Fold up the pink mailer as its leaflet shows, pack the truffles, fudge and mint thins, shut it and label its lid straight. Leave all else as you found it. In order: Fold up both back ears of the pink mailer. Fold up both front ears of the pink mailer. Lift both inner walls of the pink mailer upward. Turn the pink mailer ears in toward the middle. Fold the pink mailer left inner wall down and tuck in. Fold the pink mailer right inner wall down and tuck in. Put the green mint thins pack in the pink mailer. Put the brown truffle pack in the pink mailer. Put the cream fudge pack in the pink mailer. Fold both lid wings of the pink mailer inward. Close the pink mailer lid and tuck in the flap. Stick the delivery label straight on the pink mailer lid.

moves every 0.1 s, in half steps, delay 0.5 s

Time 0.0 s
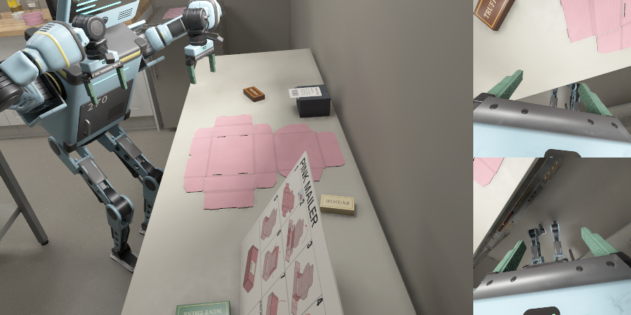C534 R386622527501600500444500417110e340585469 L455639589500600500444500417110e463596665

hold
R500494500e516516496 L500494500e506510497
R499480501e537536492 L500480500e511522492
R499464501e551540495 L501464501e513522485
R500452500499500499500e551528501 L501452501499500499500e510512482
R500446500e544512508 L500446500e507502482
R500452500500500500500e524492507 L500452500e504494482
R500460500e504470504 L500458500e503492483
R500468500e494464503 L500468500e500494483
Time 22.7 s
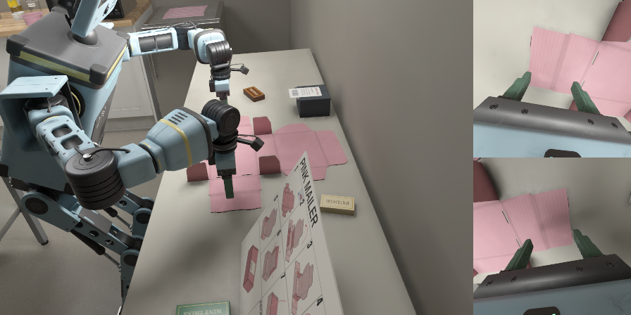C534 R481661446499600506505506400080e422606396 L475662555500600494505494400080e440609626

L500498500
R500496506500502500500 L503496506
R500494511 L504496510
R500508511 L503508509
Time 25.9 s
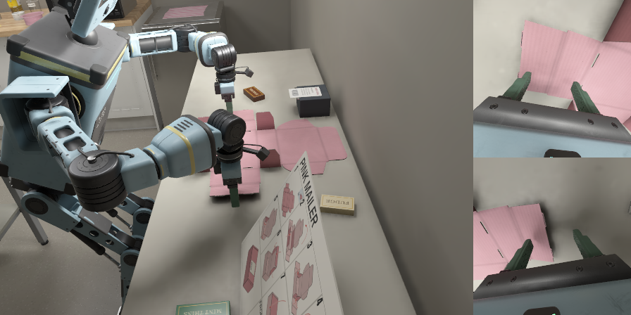C534 R484664444500600505505505400080e422608396 L478666560500600495505495400080e438612629

R499502542500506500500e522492517 L519502543500506500500
R499504540500506500500e521498516 L518504541500506500500e488494520
R498518524 L511516523
R500528508 L506526506
R500536500 L500538497
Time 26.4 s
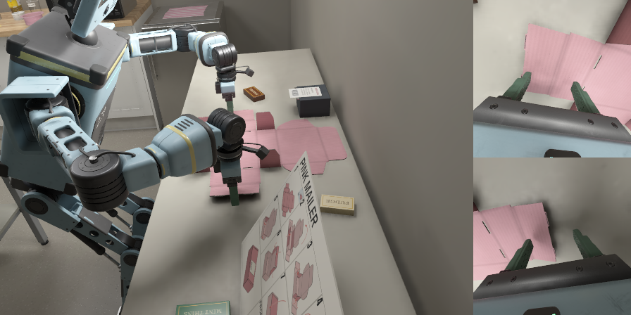C534 R483664447500600506504505400080e423608397 L479666562500600495504495400080e438612630

R500532503 L499532496
R500520508 L499520493
R500506514 L500506486
R501504518 L500504480
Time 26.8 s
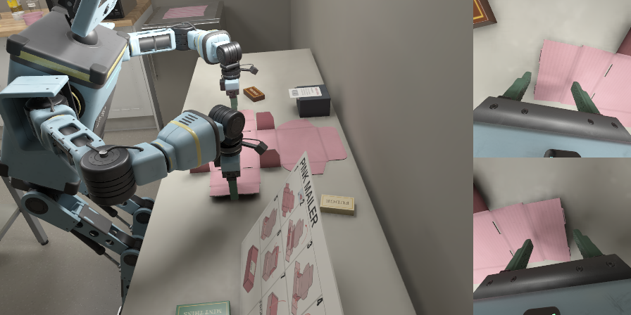C534 R483667454500600505501505400080e427608400 L482668569500600495501495400080e435612633

R500500520 L500500477496500501500
R500486520508500500500 L500486480489500500500
R500470517517500500500 L500470483483500500500
R500462520524498499500 L497460477477500500500
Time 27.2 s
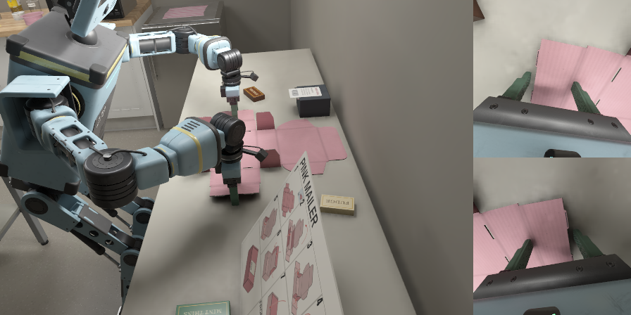C534 R483672455501600505501505400081e427610401 L482673568500600496501496400080e435615633

R500464523528498500500 L499460473472500500500
R500464523531500500500 L499462473469502500500
R501462524534500500500 L500462475466502500500e484502524
R500464525534500500500 L500464472465500501500
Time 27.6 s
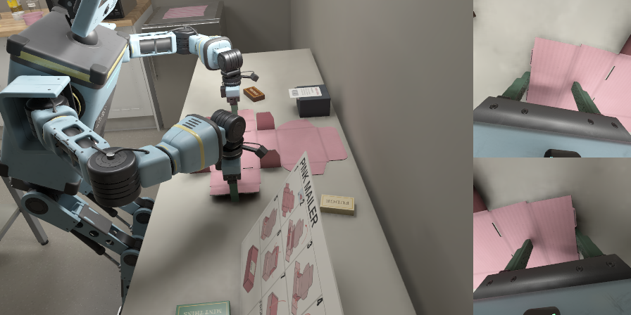C534 R483670458500600507500507400081e428610402 L482671566500600492501492400081e436615631

R500468528531500500500 L499466467466500500500
R501474533524500499500 L499474465475500500500
R501482541517500500500e508496506 L499482459484500501500
R501492544510500502500 L499492456490500501500
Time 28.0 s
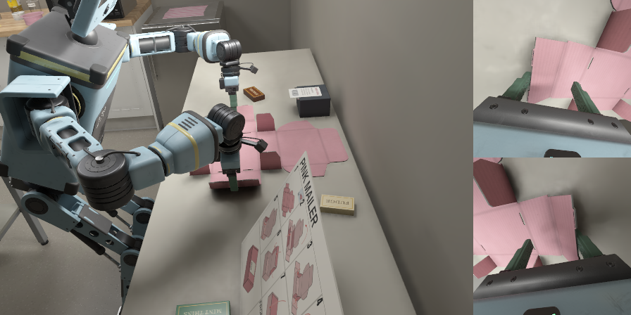C534 R483662462500596528501528404080e425610399 L482663561500596473500473404080e434615635

R501500538 L499500462
R498512516494500500500 L500512486506500500500
R500524489483500500482 L501524513517500500482
R500526475472500500500 L501526527527500499500
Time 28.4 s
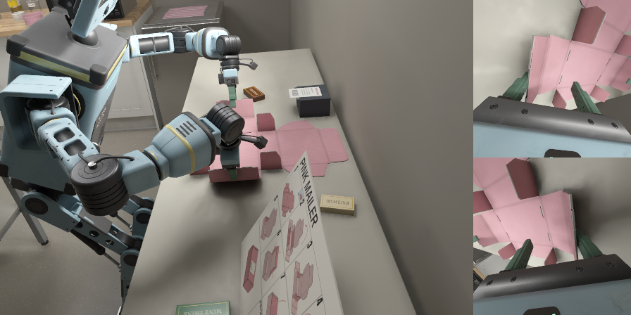C534 R483655469500588547501547412080e423611397 L482657554500589454500454411080e431617638

R499524473466500500478 L500524528535500499470
R500520475463500499500 L501520527538500499500e520472472
R500516472460500499485 L501516527540500501483e522470468
R499512473459500501500 L501512527540498501500e519470471
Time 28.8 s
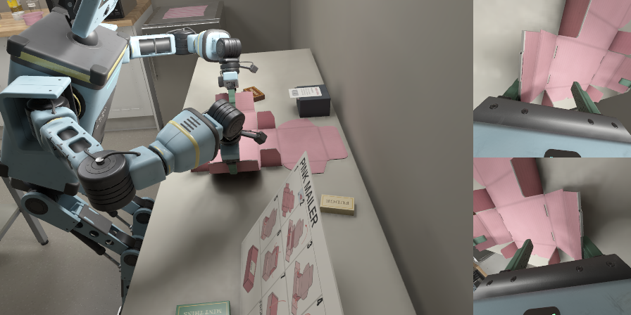C534 R483656474500589546500546411078e425610399 L482658549500589455501455411080e434618634

R499512476462500501465 L501510524535498499465
R502508484477500500500 L500506517524500499500
R502504493 L500504508
R500502492497500500500 L501502507
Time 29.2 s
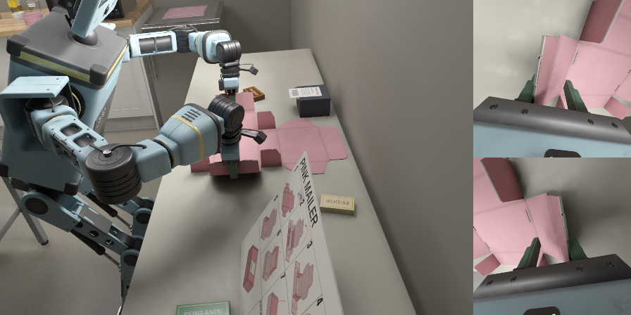C534 R483661468500598522501522402042e429608402 L482662555500598479500479402042e437614630

R500498492 L501498507
R499480496 L500480503
R500462500 L500460497
R500454508 L500452489
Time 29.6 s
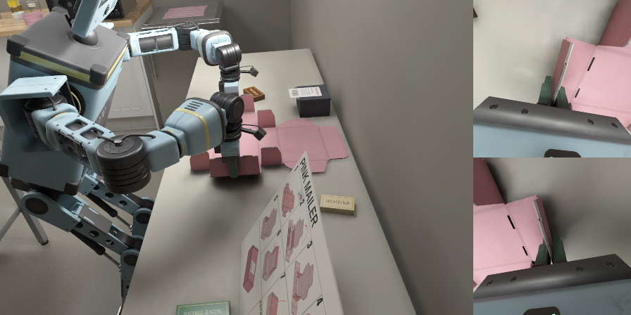C534 R483663464500600501501501400003e433606406 L482664559500600499500499400003e441609625

R500454520 L500456480
R501458530 L500460472
R499464537 L499464465
R499470542 L499470459
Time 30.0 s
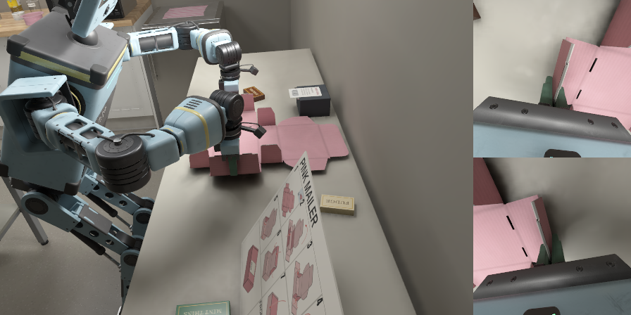C534 R483660464500600501501501400002e433605406 L482662559500600499500499400002e441608625

R499476545 L499474453
R501482547 L501480452
R499488545500500500534 L501488455499500499534
R500494528 L500494472
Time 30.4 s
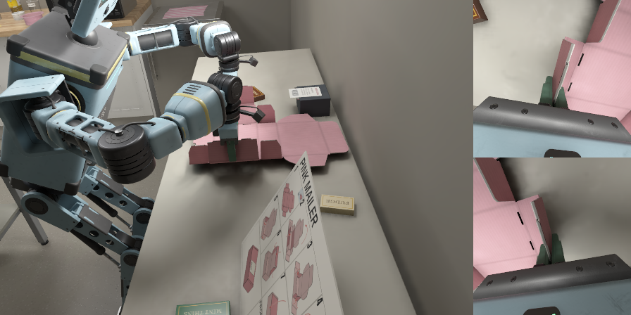C534 R483651469500600500500500400002e435601409 L483652554500600500501500400002e442604621

R500498511
hold
R500500500 L500500500
hold
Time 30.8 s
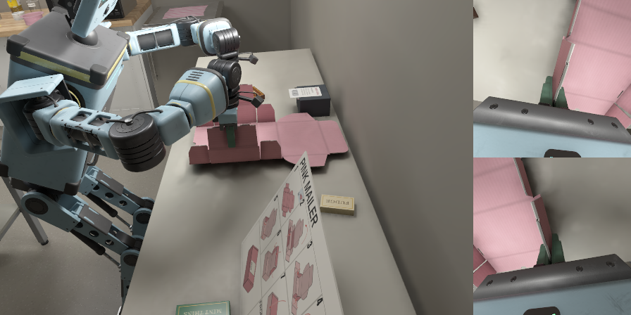C534 R483646478500600500500500400002e440599415 L483647544500600501501501400002e446601612

hold
hold
R500498497 L499498501
R500492489 L500490511e496488513
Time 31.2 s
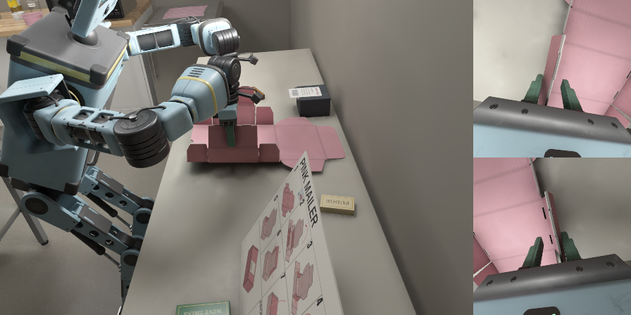C534 R483645481500600500500500400036e442599418 L483647542500600500501500400036e446601610

R500482480 L500480523
R499472476 L500468525
R500464477e487480484 L498462524500500500504
R504460482e492478491 L493460518500500497500
R512462486500500503504e497484500 L483464514500500492500
R528472498500500506500e512486521 L467476501500500480500
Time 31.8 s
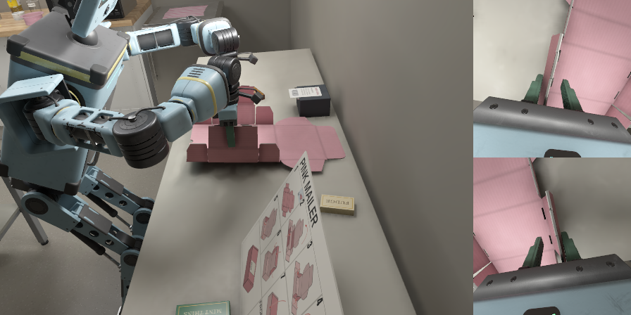C534 R483645480500600500500500400036e441598417 L483646543500600500501500400036e446600611

R544490508498500507500e524490539 L452496491500500472500
R555500513500500508500 L444506485499500467500
R562500518500500508500 L439502484500500466500
R563506519500500508500 L438506482500500466500
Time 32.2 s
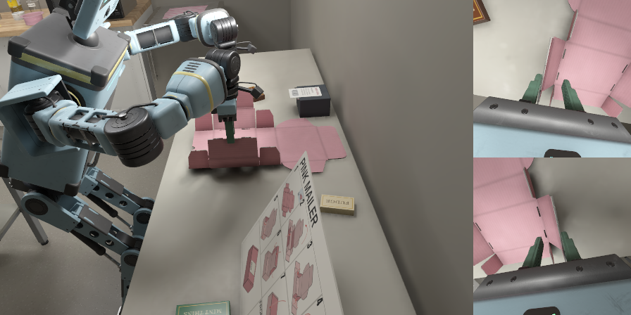C534 R484638475500600500500500400036e439595415 L482639548501600500501500400040e445597615

R561512519500500508500 L441510482499500465500
R552522516500500508500 L449520485499500467500
R542530515498500507500 L459530487500500472500
R531542512499500504500 L469542488500500477500
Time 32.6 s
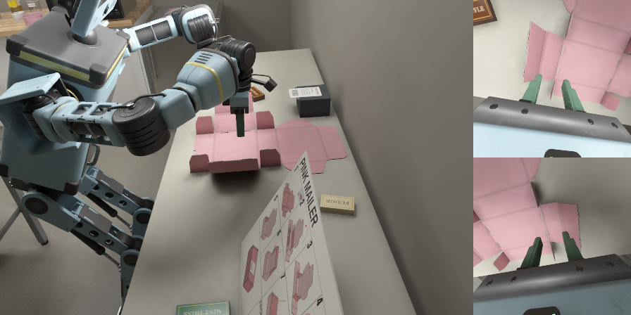C534 R492634476495600500500500400040e443593422 L472636546521598500501500400040e442593621

R520552509500500503500 L479552493499500479500e510518476
R514560506500500503500 L486562494500500480500
R510560504500500503500 L489562494500500483500
R506540503 L493538496500500489500
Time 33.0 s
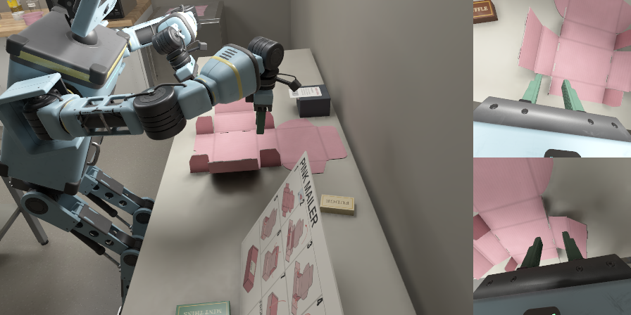C534 R505636480487599500500500400040e450594437 L460638543546589500501500400040e442592619

L497512500
hold
L500500500
R500504500501500501500 L503504500
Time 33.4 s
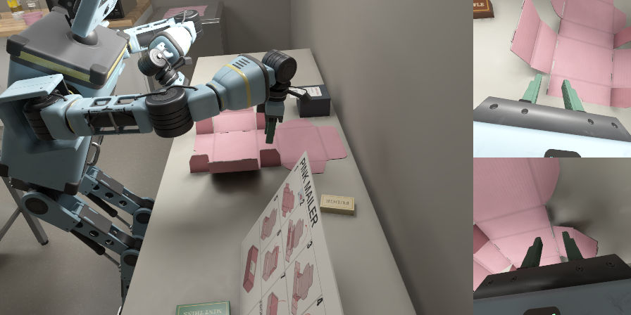C534 R510647482484599500500500400040e453599446 L454649541561580500501500400040e445597614

R501522501501498510500 L508520500499500496500
R501538504500498517500 L514534500500498492500
R501538504500500517500 L514532500500498492500
R500528503498500513500 L510522502500500494500
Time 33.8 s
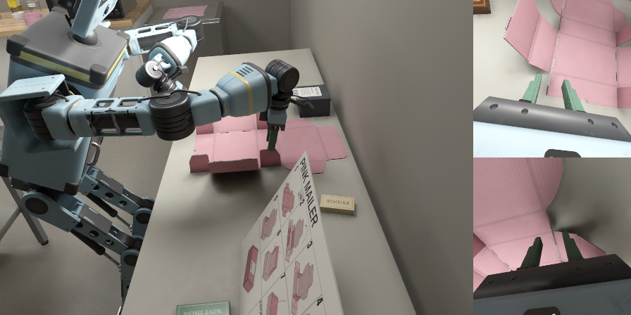C534 R511652482483599500500500400040e453601447 L453654540565576500500500400040e446601611

R501524501498498510500 L507520502500500494500
R501522501498498510500 L507520502500500494500e500508494
R499516501500500508500e493508585 L506514500
R499506501500500503500
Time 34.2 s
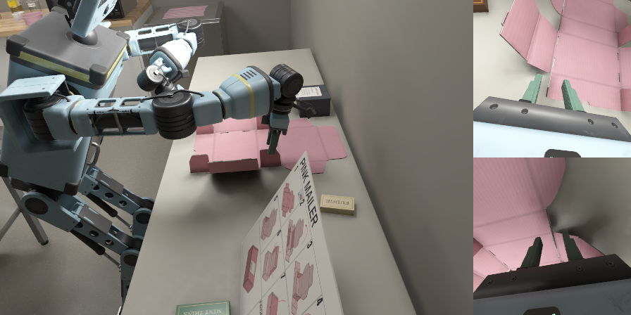C534 R511656483476597500501500400040e454604453 L455658540567574501501500400040e446604611

hold
R500500500500500500460 L499500499500500500460
R500500500 L500500500
hold
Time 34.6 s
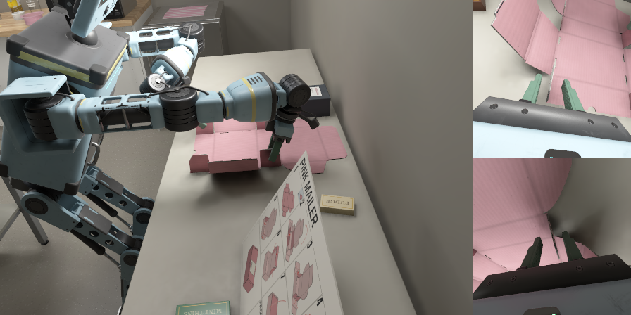C534 R512662483467594499502500400040e454607469 L457663541570571501501500400040e446606610

hold
hold
hold
hold
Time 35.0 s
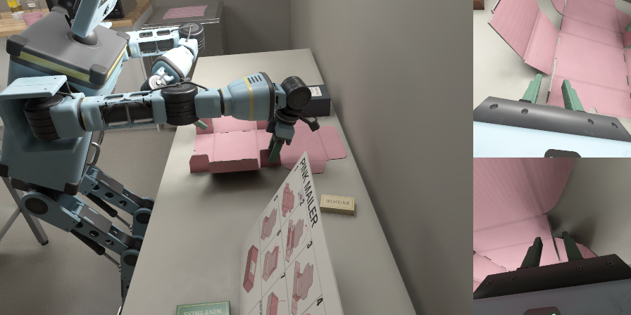C534 R511663483466594499502500400040e453608474 L457664540570571501501500400040e446607610

hold
hold
hold
R504500499499500496504e503498452 L504498501500498508504
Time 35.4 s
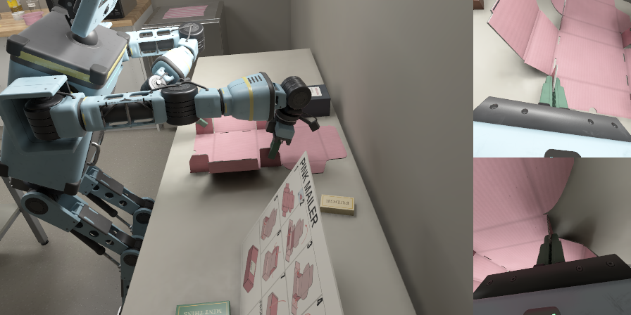C534 R511663483466594500502500400002e453608474 L457664540570571501501500400002e446607610

R501500499499500490500 L508498500501498518500
R497498497500500486500 L511498500501498524500
R494498497502500484500 L511498500501498530500
R492498500500500483500 L513498502501498533500e494486520
R492498500500500483500 L513500502501498535500e496486515
R492500500500498483500 L514500500501498535500
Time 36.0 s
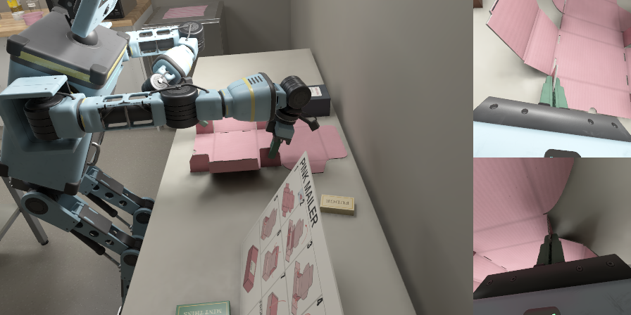C534 R511663484468595499502500400002e454608470 L458663541567574500501500400002e446606611

R494500500502498484500 L516502502500498534500
R493502501502498484500 L517502500500498534500
R492502500500498483500 L517504500501498535500
R492502500500500483500 L517506500501498535500
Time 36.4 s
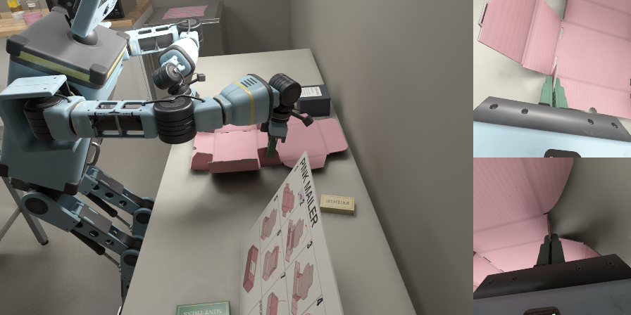C534 R510662483480598499501500400002e454606450 L460662541549587501501500400002e444604616

R492502500500500483500 L517508500501498533500
R492504500500498483500 L517508500501498533500
R492504500499498484500 L516510499501498533500e506510480
R492504500499498484500 L516512499501500533500e506510477
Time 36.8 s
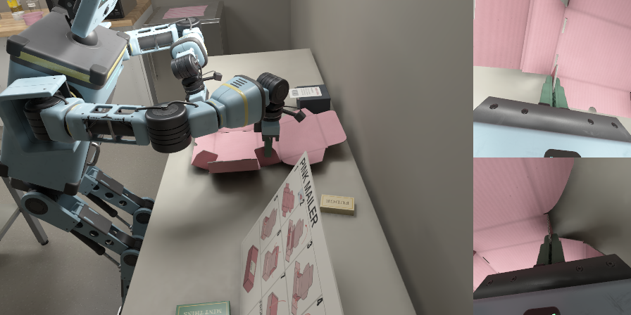C534 R509661483492600500501500400002e451605440 L463662541524597500501500400002e444603618

R492504500500498483500 L516514499501500533500
R492504500500498483500 L516516499501498530500
R489506500500500477500 L514520500501498516500
R486508500500500472500 L513526499
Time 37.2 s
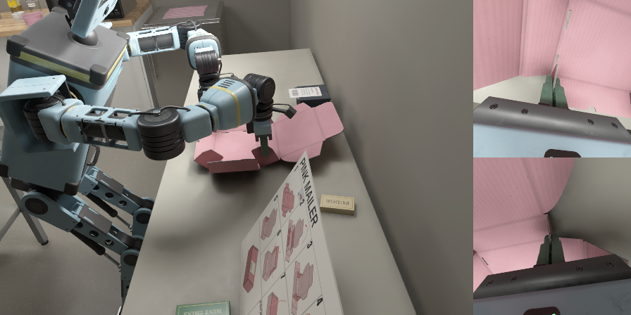C534 R507660483506600500501500400002e449604432 L466662541497600499501499400002e445605615

R486508500499498470500 L514532500
R486510500500498472500 L513538499501500496504
R486512500500500472500 L511540500
R486514500500500472500 L510540499
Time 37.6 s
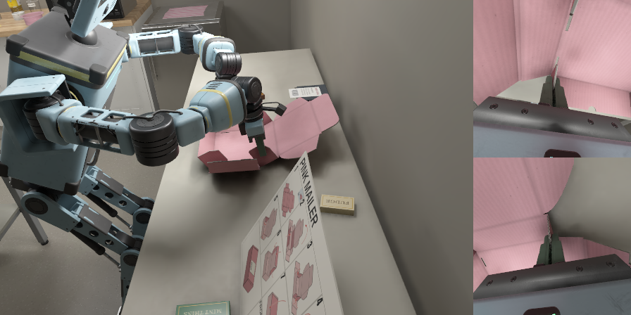C534 R505660483520598500501500400002e446604426 L469663541473596499501499400002e446608609

R486516500500498472500 L510542499
R487516498499498473500 L508542500
R487518498499500473500 L508540500
R486522500499500476500 L507536499
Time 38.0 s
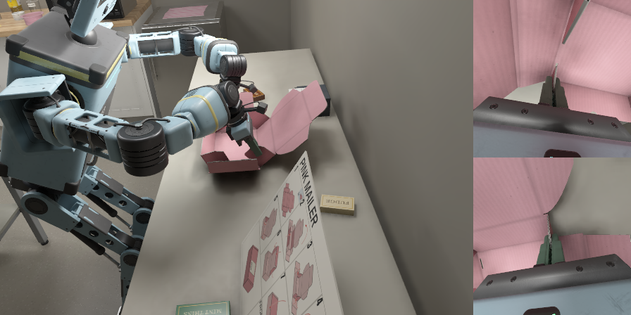C534 R502659483543590501501500400002e442604418 L472665541473596499501499400003e447609608

R486530500499500487500 L503528500
R486538500500500500500 L500522500
R483546500 L499516499
R483550500500498508504 L499512499
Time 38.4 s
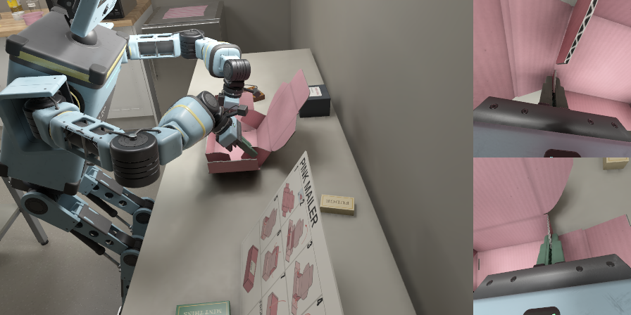C534 R499659483564577501502500400002e438607412 L474669541473596499501500400003e447611606

R484552498 L499504499
R487550498 L499496499
R496536499 L500490500
L501488501500500500510
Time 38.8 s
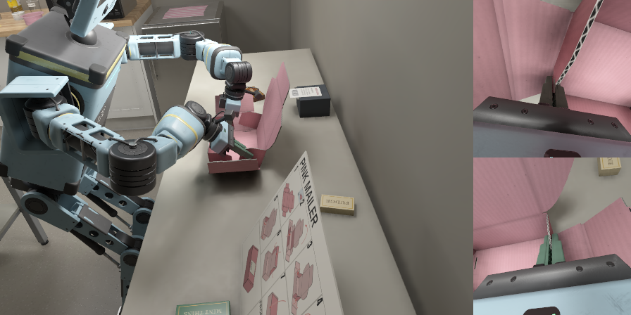C534 R496661483573568501501500400003e436611410 L475671541473596499502500400003e447612605

L501488501
L503488500
L506482500499500499500
L507470499499500496500e501476504
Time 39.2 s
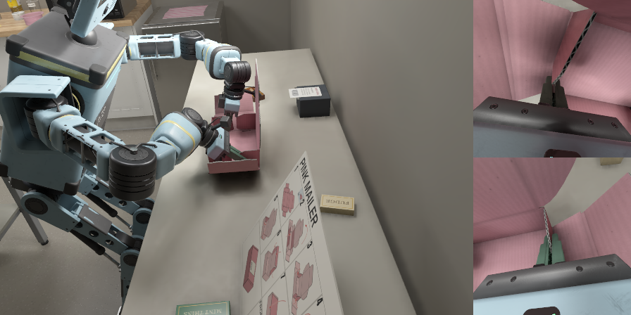C534 R493666483573569502502500400003e435614410 L475670541474597500502500400002e447612605

L507462499499500493500
L508458500500500492500
L511452503502500487500
L511444506500500483496
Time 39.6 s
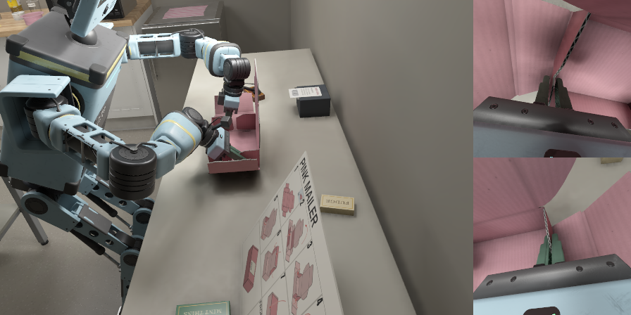C534 R493666483572569501502500400003e435614410 L475667541475597500502500400012e447611606

L511444514500500480500
L515444524500500475500
L517442531499500470497e484458544
L518444536500500469500e480458548
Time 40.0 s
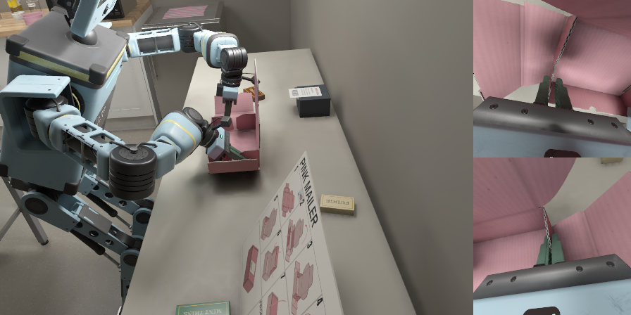C534 R493666483572569501502500400002e435614410 L476658541481598500502500400012e447605607

L519456540500500469500e478466546
L519468543500500469500e475482552
L519486548502500467500e472490555
L518500553500500466500e468500559
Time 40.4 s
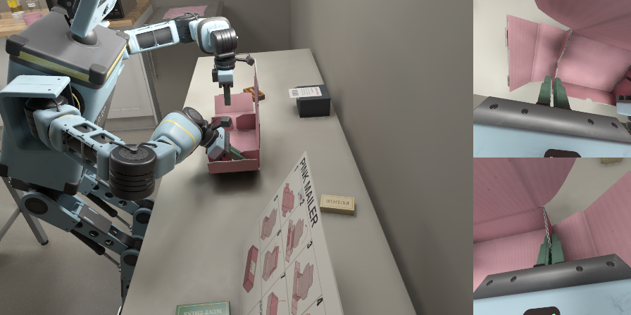C534 R493666483572570501502500400002e435614410 L479645545498600500502500400000e445598613

L518514555500500466500
L518524558500500466500
L518528558500500466500
L516526551500500469500
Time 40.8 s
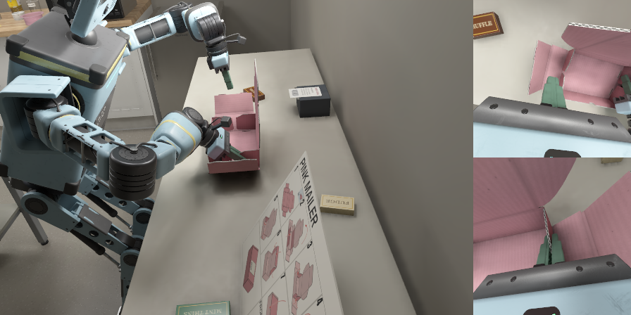C534 R493666483572570501502500400002e435614410 L482636554523597500502500400000e440591623

L509516530500500483500
L504506507500500494500
hold
hold
